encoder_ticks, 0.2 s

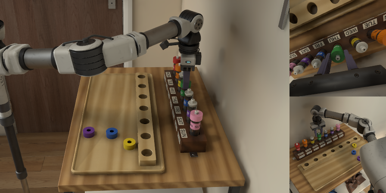R joints 10 100 -89 63 -82 95 -135, 836 240 118, 2 0 -100, -15 99 0, 37. Torso joints 601. Base. Camera 939 -804 696, -20 83 -53, 97 25 2
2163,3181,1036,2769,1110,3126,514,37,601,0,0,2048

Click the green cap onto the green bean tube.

2162,3167,1027,2770,1106,3117,513,27,600,0,0,2048
